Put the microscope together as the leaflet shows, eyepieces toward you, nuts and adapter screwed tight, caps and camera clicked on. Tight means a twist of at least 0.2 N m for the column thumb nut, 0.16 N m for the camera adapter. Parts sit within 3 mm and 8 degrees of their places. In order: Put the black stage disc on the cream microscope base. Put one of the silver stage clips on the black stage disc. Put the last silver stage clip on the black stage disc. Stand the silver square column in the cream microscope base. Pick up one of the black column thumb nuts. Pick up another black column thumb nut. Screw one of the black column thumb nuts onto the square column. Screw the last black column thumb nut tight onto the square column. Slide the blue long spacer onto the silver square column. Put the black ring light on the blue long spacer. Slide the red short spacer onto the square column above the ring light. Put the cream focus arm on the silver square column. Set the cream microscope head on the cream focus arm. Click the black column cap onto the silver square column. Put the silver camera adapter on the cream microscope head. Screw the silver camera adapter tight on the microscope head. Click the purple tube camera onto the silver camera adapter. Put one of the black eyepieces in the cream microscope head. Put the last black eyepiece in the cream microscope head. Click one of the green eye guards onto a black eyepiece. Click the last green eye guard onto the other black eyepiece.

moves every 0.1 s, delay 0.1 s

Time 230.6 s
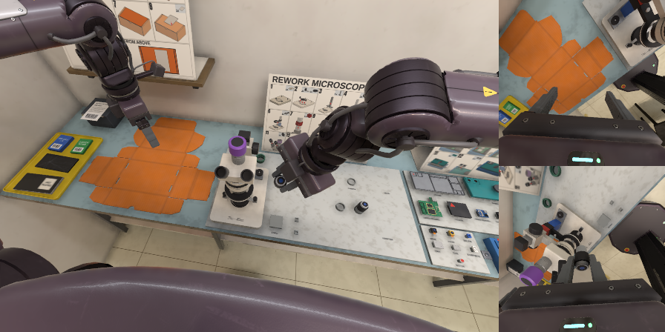C555 R516605313468592521542534416029e610532276 L432606354500600500556500417092e391526293

R465476494507503501500
R471482496506503501500e472482513
R478489499505502501500
R486498502
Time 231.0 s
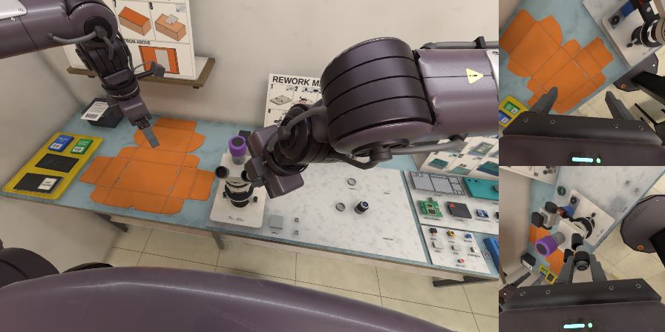C555 R502596311468590530539542418029e597523284 L432606354500600500556500417092e391526293

R494503503501500501500
hold
R501500499501500500500
hold
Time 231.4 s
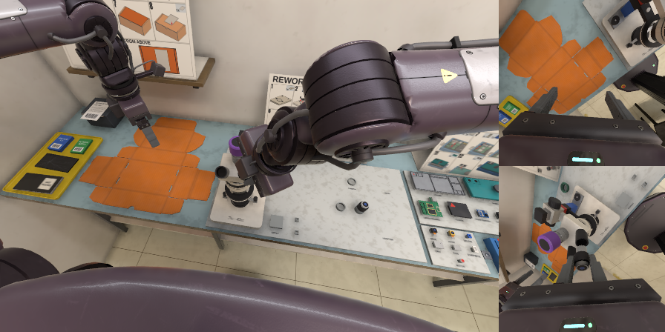C555 R498596313468589533538544419029e593522286 L432606354500600500556500417092e391526293

hold
hold
hold
hold
hold
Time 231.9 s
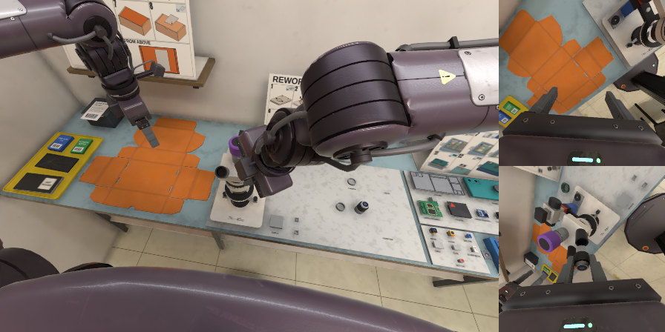C555 R498596313468589534538544419029e593522286 L432606354500600500556500417092e391526293

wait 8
R502500499
R502502500
R502504501
R502504501500501500500
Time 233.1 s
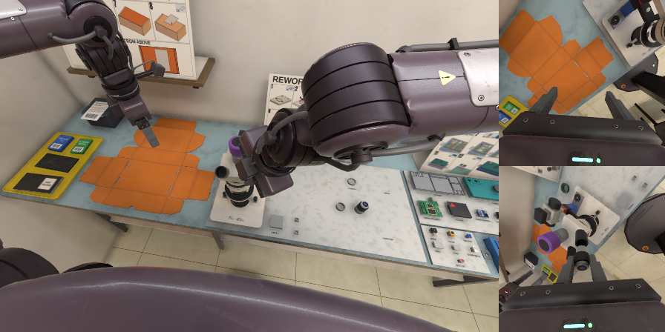C555 R498597313468589533538544419029e593522286 L432606354500600500556500417092e391526293

R502504501
R501504501
R501504501
R502505502
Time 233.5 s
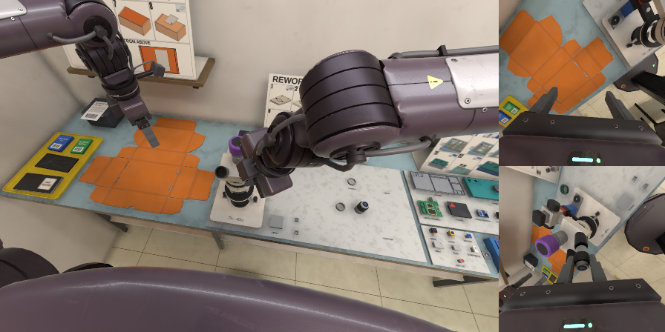C555 R499599314468589534537544418029e593524287 L432606354500600500556500417092e391526293

R502505502
R501504501
R501504501
R502504501
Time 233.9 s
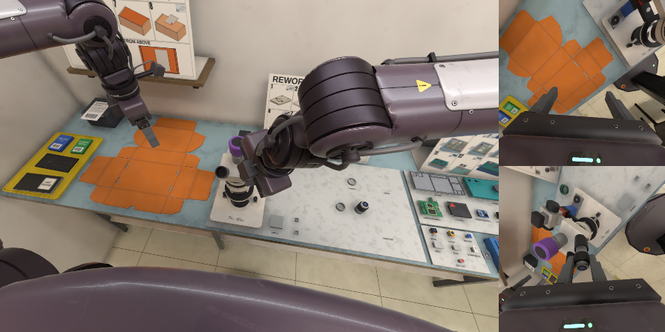C555 R499601315468589534537544418029e593525288 L432606354500600500556500417092e391526293

R502504501
R502504501
R502504502
R502504502
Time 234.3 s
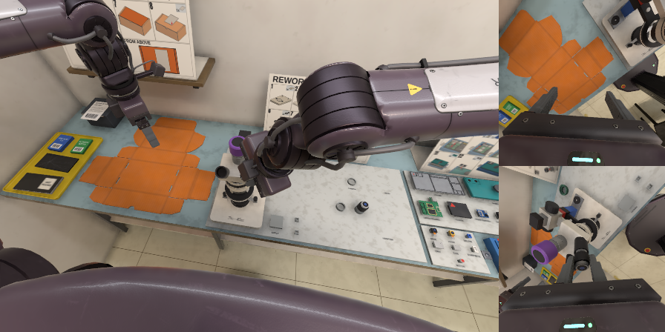C555 R499603316468589534537544419029e593527288 L432606354500600500556500417092e391526293

R501503501
hold
hold
hold
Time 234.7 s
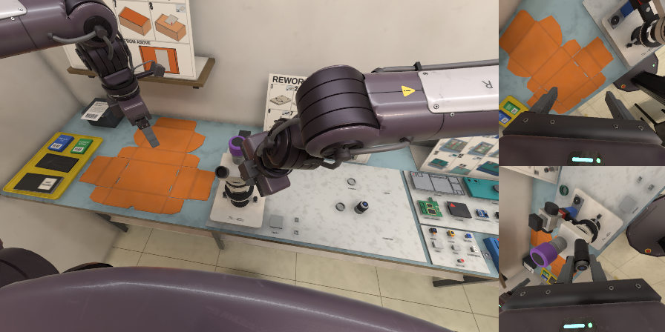C555 R499604317468589534537545419029e593528289 L432606354500600500556500417092e391526293

R501499499500500500500
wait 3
R501500499500500500515
R501500499500500500514
hold
hold
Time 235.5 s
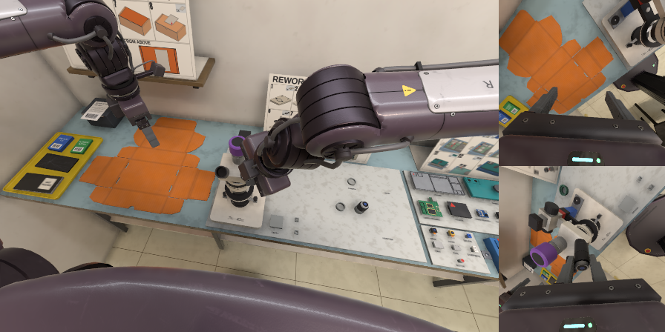C555 R499604317468589534537544419029e593528288 L432606354500600500556500417092e391526293

hold
hold
R501497498
R504491495
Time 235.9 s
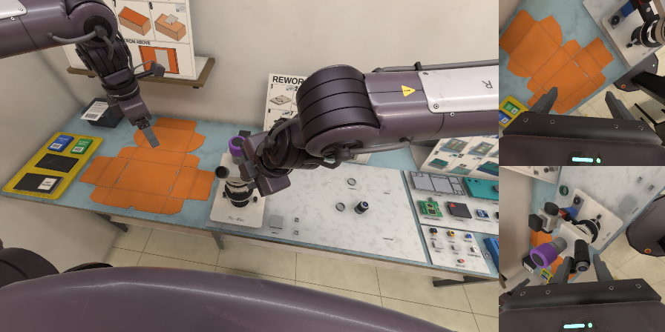C555 R499605317468589534537544418043e593528288 L432606354500600500556500417092e391526293

R510486493499500500500
R521485492498500500500
R534491492496500501500
R546506497494500502500
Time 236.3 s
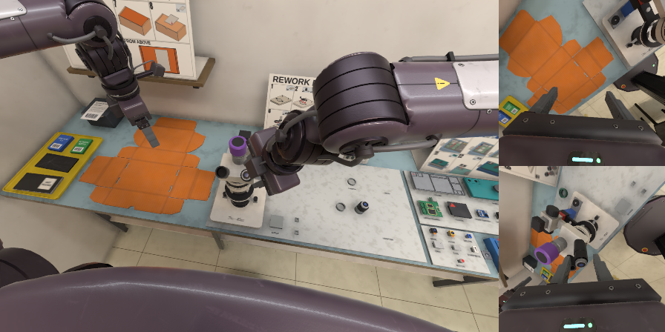C555 R502600316468589533537543418043e599526284 L432606354500600500556500417092e391526293

R553521501492500502500e541522466
R554528503491500501500
R553529504491501501500
R552529503491501501500
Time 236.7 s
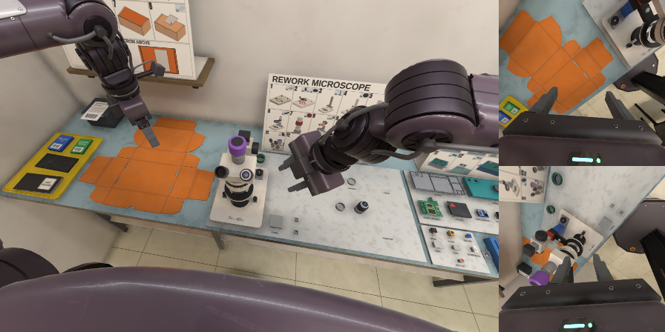C555 R525607315466591522536535413043e616535269 L432606354500600500556500417092e390526293

R552529503491500501500
R553529503491500501500
R553528504491501501500e507508486
R553528504492501501500e505505490
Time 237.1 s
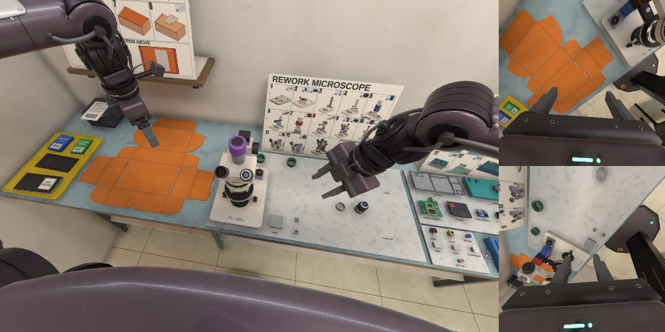C555 R549620317464593509535523409043e625543257 L432606354500600500556500417092e390526293

R552528504492500501500
R552529504491500501500
R550528504492500500500
R544526503493500500500
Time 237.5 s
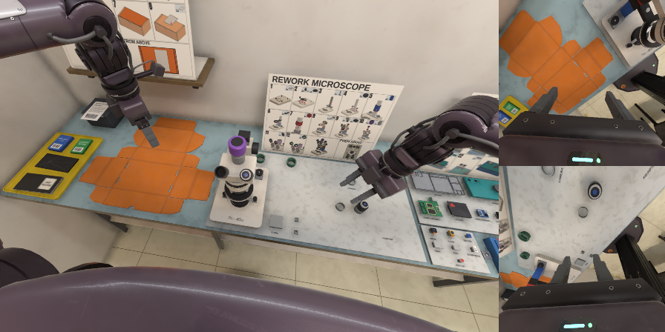C555 R573633319461592496534511407043e626546254 L432606354500600500556500417092e390526293

R538524502494501500500
R530522502495501500500
R522520501497500500500
R513516500498500500500
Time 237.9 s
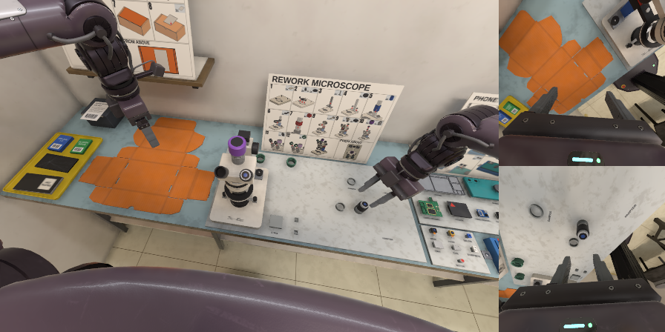C555 R590644320460591488533502406043e623549260 L432606354500600500556500417092e390526293

R506512499e495502510
R502506499
hold
hold
